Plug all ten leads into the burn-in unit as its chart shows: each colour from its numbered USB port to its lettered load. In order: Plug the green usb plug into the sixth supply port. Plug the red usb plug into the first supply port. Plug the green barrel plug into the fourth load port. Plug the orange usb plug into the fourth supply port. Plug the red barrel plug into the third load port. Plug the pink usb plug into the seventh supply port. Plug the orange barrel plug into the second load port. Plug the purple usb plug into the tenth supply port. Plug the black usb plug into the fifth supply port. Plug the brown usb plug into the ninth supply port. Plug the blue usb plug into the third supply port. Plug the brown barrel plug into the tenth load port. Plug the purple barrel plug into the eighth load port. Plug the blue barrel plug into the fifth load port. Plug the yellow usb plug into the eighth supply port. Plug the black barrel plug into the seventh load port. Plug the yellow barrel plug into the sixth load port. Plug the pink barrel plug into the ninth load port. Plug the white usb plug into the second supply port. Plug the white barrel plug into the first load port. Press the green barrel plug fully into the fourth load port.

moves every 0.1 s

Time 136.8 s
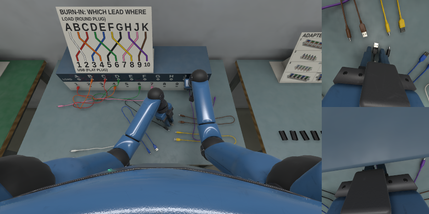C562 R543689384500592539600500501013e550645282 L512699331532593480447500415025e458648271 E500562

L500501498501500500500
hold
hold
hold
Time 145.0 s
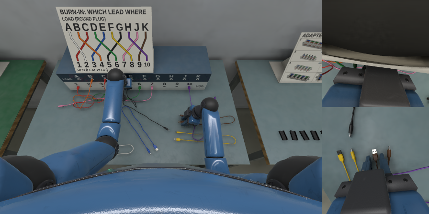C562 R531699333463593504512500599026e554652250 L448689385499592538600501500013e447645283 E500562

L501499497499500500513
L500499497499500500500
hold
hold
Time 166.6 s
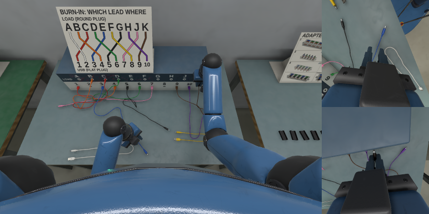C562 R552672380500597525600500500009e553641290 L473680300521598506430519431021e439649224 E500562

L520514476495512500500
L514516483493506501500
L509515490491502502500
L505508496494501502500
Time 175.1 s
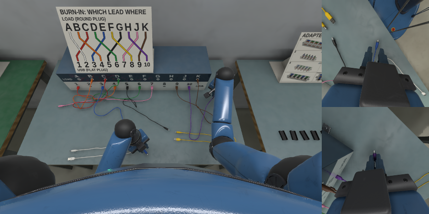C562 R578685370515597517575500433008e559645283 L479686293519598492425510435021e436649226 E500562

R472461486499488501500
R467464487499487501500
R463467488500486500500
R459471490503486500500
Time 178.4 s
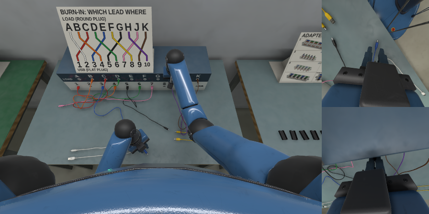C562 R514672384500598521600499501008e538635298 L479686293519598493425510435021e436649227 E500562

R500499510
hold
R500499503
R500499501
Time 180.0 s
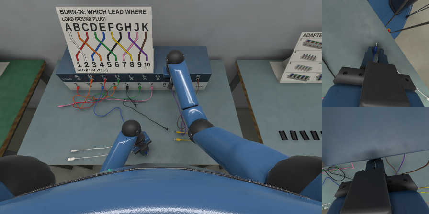C562 R514672384500597523600500501008e538636296 L479699291515597483423500436021e437650229 E500562

L500505499
hold
hold
R500499497499500500515 L500501499500501500479
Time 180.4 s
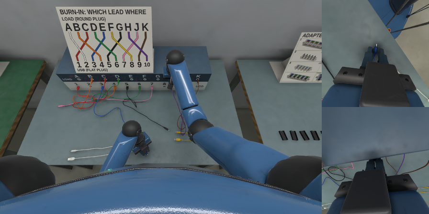C562 R514673384500597523600500501008e538636296 L479700291515597483423500436021e437649229 E500562

R500499497499500500513
L500501499500500500500
hold
hold
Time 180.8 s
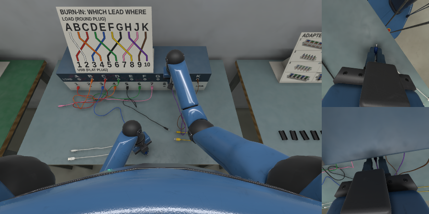C562 R514672384500597523600500501021e538636297 L479700292514598483423500437009e437650230 E500562

hold
R500500500
hold
hold
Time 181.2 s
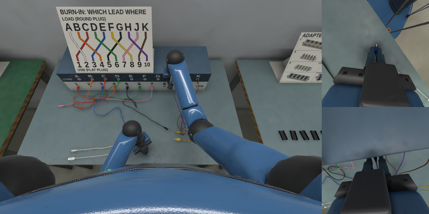C562 R514672384500597522600500501021e538636297 L479700292514597483423500437009e437650230 E500562

R500492490500500500505 L499490502502500499500
R501485480 L498479507505498498500
R501481470501494501500 L495471515508492498500
R502479461502488501500 L493469522509485499500
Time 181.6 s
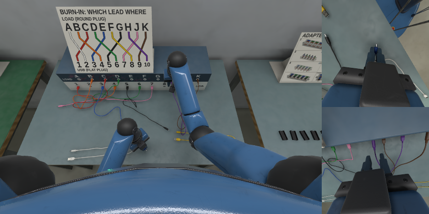C562 R514666373498597524600501507026e539639291 L477690296518598493428508431009e438649228 E500562

R504481455504481502500 L492473525507478500500
R505485452507474503500 L492478527505474500500
R505490450508472502500 L492481528504472500500
R506494449508472501500 L492483528504471500500
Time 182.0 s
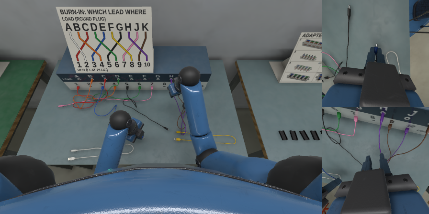C562 R516660352485594531590501543026e545648273 L474681309518598508461514409009e441650232 E500562

R506499448507472500500 L492485529503471499500
R507503448506471499500 L491486529502471499500
R507508448504471498500 L491487530501471499500
R508512449503471498500 L492488531501471498500
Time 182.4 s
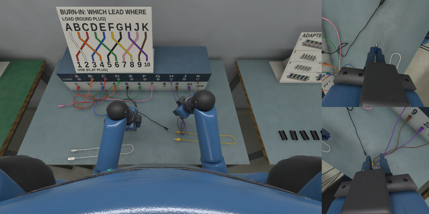C562 R520661329473592530564494577026e553652251 L470675322514597517504517402009e444651240 E500562

R508518451501471498500 L491488532501471497500
R508524454499471498500 L491489532501471497500
R507531461496472499500 L491491532500471496500
R506535469494474500500 L491492533500471496500
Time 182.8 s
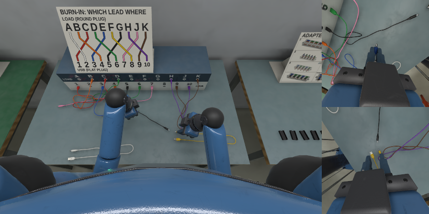C562 R523671313466592516530494595026e557650232 L466671334511597523543516411009e446652252 E500562

R505536481495480501500 L491493534500471496500
R504533492497487501500 L492493533499472496500
R502527499 L492494533498472496500
R501521503500498500500 L492496533498471496500
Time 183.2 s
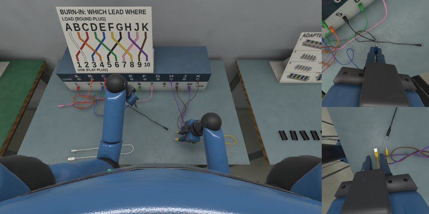C562 R524687307462593504509500600026e556650228 L462668351506597524581510442009e448650265 E500562

R500511503 L493497533498471496500
R500503501 L493499533497471496500
L493501534496472496500
L493502534496473496500
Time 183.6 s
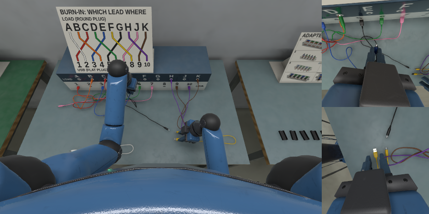C562 R524688308462593504508499600026e556650228 L459668366502598521598502482009e450646280 E500562

L495505533497479498500
L496507530498486499500
L498508525499493499500
L499508518
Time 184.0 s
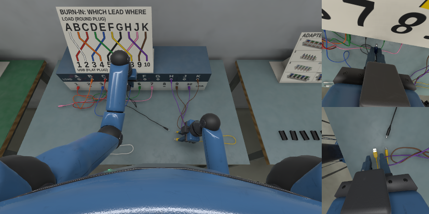C562 R524688308462593504508499600026e556650228 L458671378500599517600500500009e450640292 E500562

L499505509
hold
hold
hold
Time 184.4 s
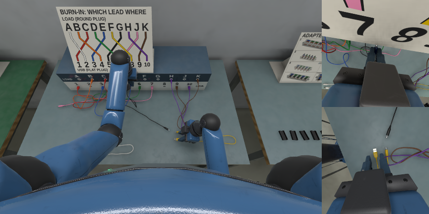C562 R524688308462593504508499600026e556650228 L457672379500598518600500500009e450639293 E500562

hold
L500500503500499500500
L500500505
L500500506
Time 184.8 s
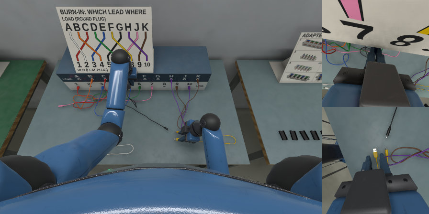C562 R524688308462593504508499600026e556650228 L457672381500598518600500501009e450639294 E500562

L500500505
L500500504
L500500504
L500500505
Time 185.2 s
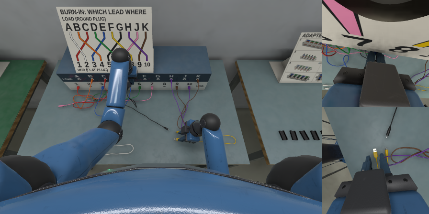C562 R524688308462593504508499600026e556650228 L457672383500598518600500501009e450638296 E500562

L501500506
L501500506500500500500
L501500507
L500500508
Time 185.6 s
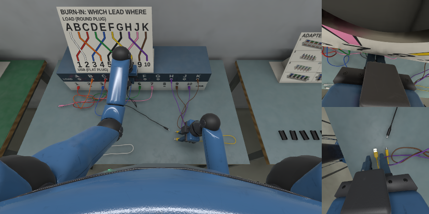C562 R524688308462593504508499600026e556650229 L457672385500599516600500501009e450637299 E500562

L500500509501500500500
L501500509
L501500505
L501500503
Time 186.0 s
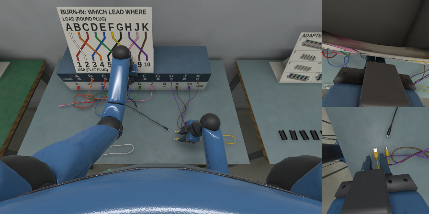C562 R524688308462593504508499600026e556650229 L457672386500599516600500501009e451636300 E500562

L500500501
L501500498
L501500497
hold
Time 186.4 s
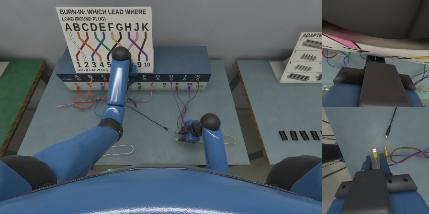C562 R524688308462593504508499600026e556650227 L457672384499598518600500501009e450637297 E500562

hold
R500503493
R500508488
R500514491499500499500
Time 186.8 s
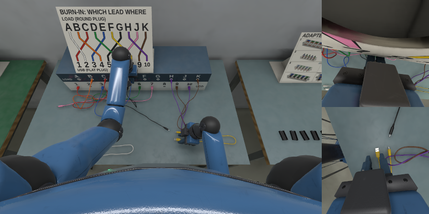C562 R524690305462593504508499600026e557649225 L457672384500598518600500501009e450637297 E500562

R500516497
R500513505
R500509509
R500508506
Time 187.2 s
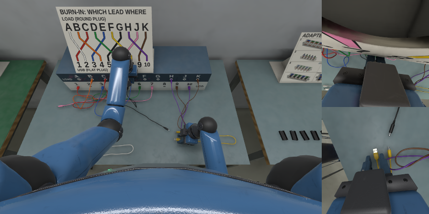C562 R524696307463593503508500600026e556649226 L457672384500598518600500501009e450637297 E500562

R500508501
R500507499
R500505499
hold
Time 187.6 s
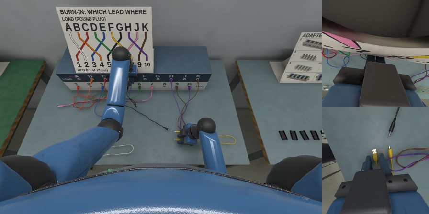C562 R524699307463593503508500600026e556649226 L457672384500598518600500501009e450637297 E500562

hold
R501501499500500500474 L501500497499500500515
L501500497499500500512
hold
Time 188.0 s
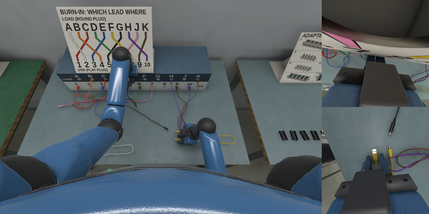C562 R524699308463593503508500600025e556649226 L457672384499598518600500501010e451637297 E500562

hold
R500501499
hold
hold
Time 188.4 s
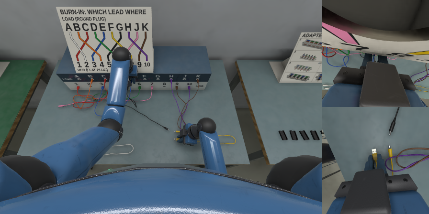C562 R524699308463593503508500600013e556649227 L457672384500598517600500501021e450637298 E500562

hold
hold
hold
hold
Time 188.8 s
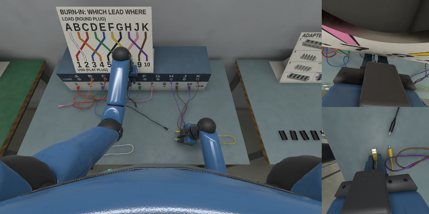C562 R524699308463593503508500600013e556649227 L457672384500599517600500501021e450637298 E500562

hold
hold
R499490502 L500492491
R498479506500501500500 L501485481501502500500
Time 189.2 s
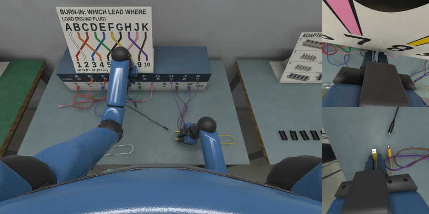C562 R524696308463593503509500600013e556649227 L457670381500598517600500501021e450637296 E500562

R495471516499506499500 L503482473503510500500
R492469524498512497500 L504481469505518501500
R490472532498519496500 L505484470506524502500
R488476537498525496500 L506488473507528503500
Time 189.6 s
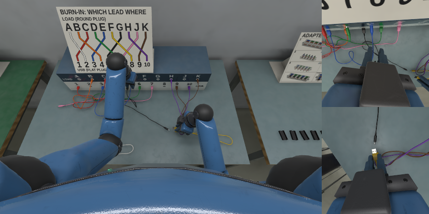C562 R520684320469595508531502595013e556651238 L459663369504597525596503472021e450643286 E500562

R487480540498528496500 L507491474507529503500
R487483541499529497500 L507492473507529504500
R487487543500529497500 L509493472507529505500
R487490543501528498500 L510495472507529505500
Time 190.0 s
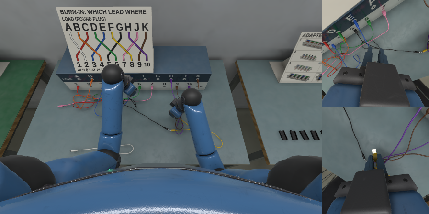C562 R515678336478596517565501576013e551651256 L463659358510594532577513438021e449648273 E500562

R487493543502528499500 L511497472506529505500
R488496544502529500500 L511498472505529506500
R488501545503529500500 L511500472505529506500
R489505544504528500500 L512502473505529506500
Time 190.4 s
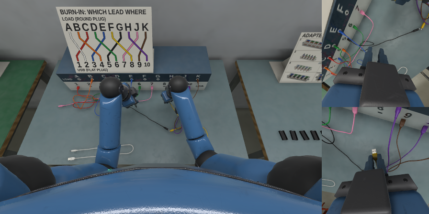C562 R509677358491596528593498537013e544648271 L468659344517592535537527411021e448651261 E500562

R490510542505527501500 L513504473505529506500
R491514539505526502500 L514505473504529506500
R493518532505520502500 L514506474504529505500
R496520525504512502500 L515508475504529505500
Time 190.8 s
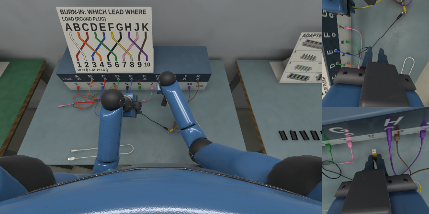C562 R505684374500593536600499504013e539644281 L474661333524592532492535406021e446652250 E500562

R498519517502506501500 L515512476503529506500
R500516511 L515515478501529505500
R500510505 L515519482498526504500
L514522487495520504500
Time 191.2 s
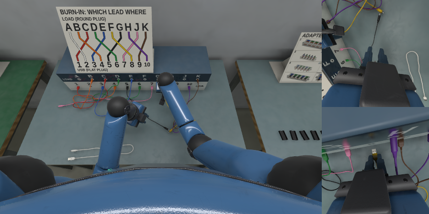C562 R505689378501593537600499500013e537643284 L480667325528593523456534417021e445652244 E500562

L510521496492512504500
L505517503491505503500
L502510503
L500503501
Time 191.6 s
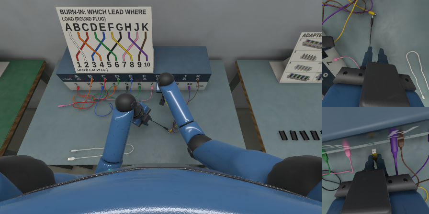C562 R505689378500593537600500500013e537643284 L483675324526596510446523419021e446652249 E500562

hold
hold
hold
hold
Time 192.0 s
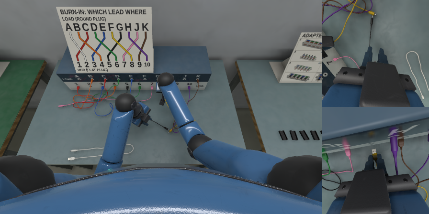C562 R505689378500593537600499500013e537643284 L483675324526596510446523419021e446652249 E500562

R500500502
R500500504
R500499505501500501500
R500498505
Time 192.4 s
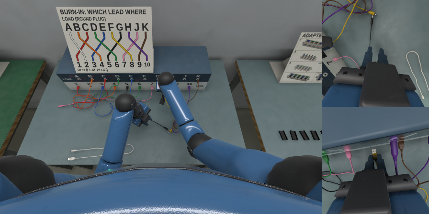C562 R505689380500593537600500500013e537642285 L483675324526596510446523419021e446652249 E500562

R500499505
R500499505
R500500505
R500500505
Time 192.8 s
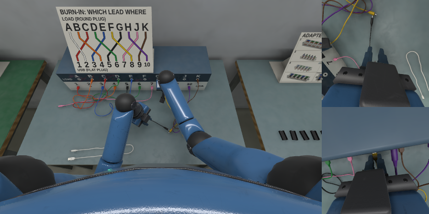C562 R505689382499593537600500500013e537641287 L483675324526596510446523419021e446652249 E500562

R500500505 L500500500
R500500506
R500500507
R500500507
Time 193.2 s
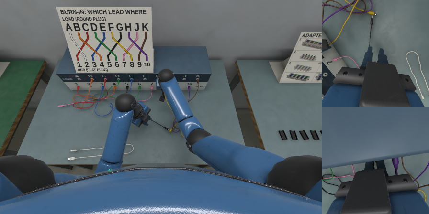C562 R505689384500593537600500500013e536640289 L483675324526596510446523419021e446652249 E500562

R500500508
R501500509
R501500510
R500500509
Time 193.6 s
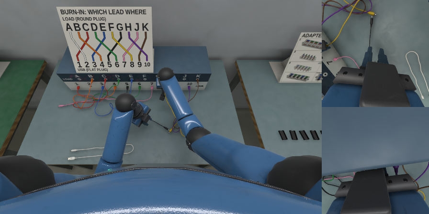C562 R505689385500593536600500500013e536639291 L483675325526596510446523419021e446652250 E500562

R500500506
R500500504
R501500502502500500500
R501500499
